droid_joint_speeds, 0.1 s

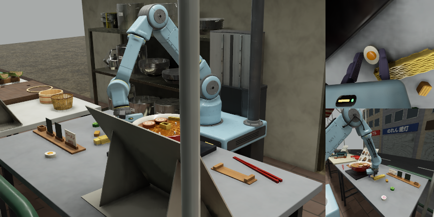R joints 16 33 9 118 28 32 63, 525 0 16, 15 34 -93, 93 -38 1, 39. Torso joints 449. Base. Camera 1309 1106 540, -64 -72 -29, -74 67 -3

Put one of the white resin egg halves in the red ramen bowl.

[0.00, 0.00, 0.00, 0.00, 0.00, 0.00, 0.00, 0.69, 0.000, 0.000, 0.000, 0.00]
